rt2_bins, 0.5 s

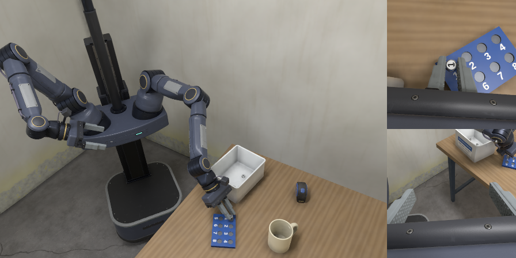R 437 -99 306, 7 87 -50, 100 -6 5, 110. L 780 276 38, 58 29 -76, 45 -89 0, 16. Camera 1405 -25 1036, -74 23 -63, 36 93 -8

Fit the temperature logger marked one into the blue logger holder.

0 128 128 128 128 128 128 0 128 128 120 128 128 128 254
